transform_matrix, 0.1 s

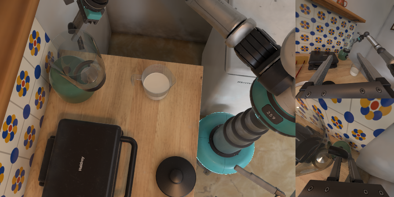R 419 -566 310, 57 -16 -80, -28 -96 -1, 18. L 359 52 384, 31 -95 -7, -87 -31 39, 80. Camera 517 -57 1072, -19 -25 -95, -79 61 0
right matrix: 0.771 -0.281 0.572 0.419 -0.230 -0.960 -0.161 -0.566 0.595 -0.007 -0.804 0.310; gripper: 0.018
left matrix: 0.388 -0.869 0.309 0.359 0.059 -0.311 -0.949 0.052 0.920 0.386 -0.070 0.384; gripper: 0.080

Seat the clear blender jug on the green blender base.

right matrix: 0.754 -0.293 0.589 0.426 -0.248 -0.956 -0.158 -0.587 0.609 -0.027 -0.793 0.309; gripper: 0.000
left matrix: 0.387 -0.869 0.309 0.359 0.059 -0.311 -0.949 0.052 0.920 0.386 -0.069 0.384
